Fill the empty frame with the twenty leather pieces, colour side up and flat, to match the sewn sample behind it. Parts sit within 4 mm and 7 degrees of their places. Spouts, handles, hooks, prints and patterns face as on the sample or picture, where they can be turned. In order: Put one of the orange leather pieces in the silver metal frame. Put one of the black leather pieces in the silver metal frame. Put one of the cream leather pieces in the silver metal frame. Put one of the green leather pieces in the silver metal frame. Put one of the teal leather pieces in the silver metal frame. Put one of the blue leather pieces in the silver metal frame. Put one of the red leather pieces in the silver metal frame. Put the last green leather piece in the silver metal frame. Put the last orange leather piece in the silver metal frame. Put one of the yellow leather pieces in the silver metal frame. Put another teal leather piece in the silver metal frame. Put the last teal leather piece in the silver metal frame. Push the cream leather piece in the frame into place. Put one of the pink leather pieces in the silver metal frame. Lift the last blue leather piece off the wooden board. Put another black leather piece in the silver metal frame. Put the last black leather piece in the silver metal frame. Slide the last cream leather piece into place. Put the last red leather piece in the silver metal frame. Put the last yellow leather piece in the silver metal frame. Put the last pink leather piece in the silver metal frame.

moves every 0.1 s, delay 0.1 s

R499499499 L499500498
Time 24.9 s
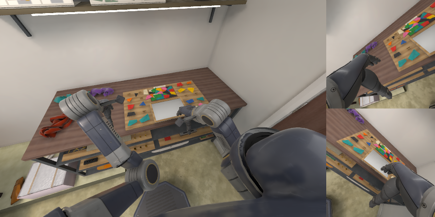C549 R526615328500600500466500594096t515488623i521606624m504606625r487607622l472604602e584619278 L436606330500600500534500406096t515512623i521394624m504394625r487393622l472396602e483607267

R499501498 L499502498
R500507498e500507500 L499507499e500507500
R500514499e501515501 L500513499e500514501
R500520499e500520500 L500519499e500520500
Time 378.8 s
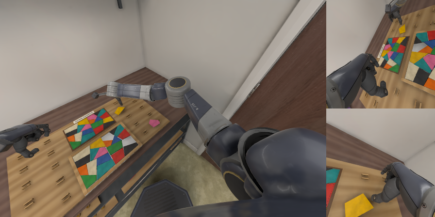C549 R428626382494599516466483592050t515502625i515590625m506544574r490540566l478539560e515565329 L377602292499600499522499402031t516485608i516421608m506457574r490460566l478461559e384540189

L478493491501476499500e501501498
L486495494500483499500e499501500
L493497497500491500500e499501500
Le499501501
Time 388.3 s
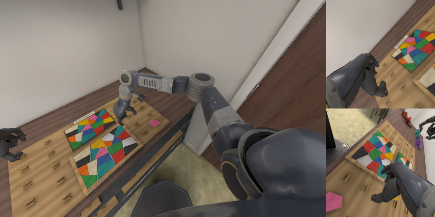C549 R452622338512599512431517430050t515502625i516591626m506544574r490540566l478539560e536564335 L368601289501600500552500415031t516485608i516421608m506457574r490460566l478461559e385541187

hold
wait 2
R502500500
R502500500
hold
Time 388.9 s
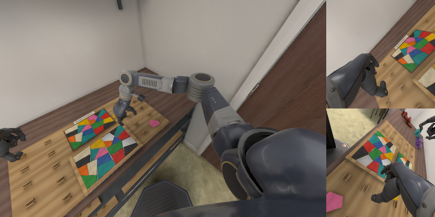C549 R453622338512599512431517430050t515502625i516591626m506544574r490540566l478539560e536564335 L368601289501600500552500415031t516485608i516421608m506457574r490460566l478461559e385541187

hold
R497499502500507501500t500503498i499495494
R492498507500514503500t501508491i500490486
R487499512500522505500t500511484i500490484
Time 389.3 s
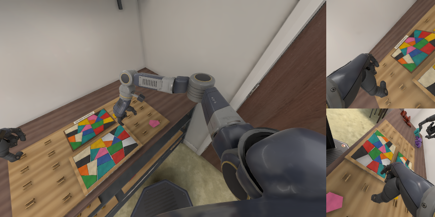C549 R451622339512599511426516435045t515505624i515586623m506544574r490540566l478539560e537565335 L368601289501600500552500415031t516485608i516421608m506457574r490460566l478461559e385541187

R483501516500529506500t501511494i501497502m500500499r500500499l501500499e503500501
R479503518500533506500t499499497i500500497m499500500r500501500l501500500e502498500
R478504520500536506500t499501498i500498498m499500500e498498500
R477506520499537506500t500508495i501490493m500500498r500500498l500500498e495497499
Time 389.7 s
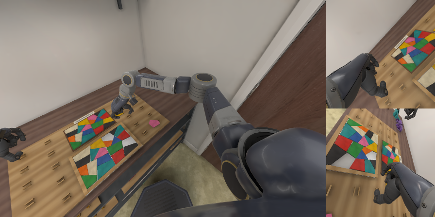C549 R444623345508599507406510467032t516515614i516580617m506544574r490540566l479539559e538565335 L368601289501600500552500415031t516485608i516421608m506457574r490460566l478461559e385541187

R477507520499537506500t500500497i500500497m501500500r500499500l499500500e489494499
R478510519498538505500t500501500i500499499r499500500l500499500e483492498
R479512518498537505500t501505499i501495498m500500498r500501498l500500499e476494497
R482513515498534504500t500499500i500500499m500500501r500500501l501500500e476495495
